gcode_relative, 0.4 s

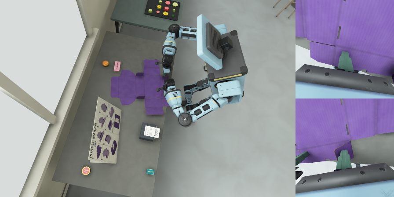R 433 -70 53, 0 11 -99, 2 -99 -11, 0. L 434 108 15, 0 1 -100, 1 -100 -1, 0. Base. Camera 739 754 1464, -10 -38 -92, -100 3 9

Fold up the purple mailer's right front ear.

T1 G91 G1 X-0.6 Y14.4 Z-28.8 A0.0 B0.0 C0.0 S0.3
T2 G91 G1 X-0.5 Y9.2 Z15.0 A0.0 B0.0 C0.0 S0.4
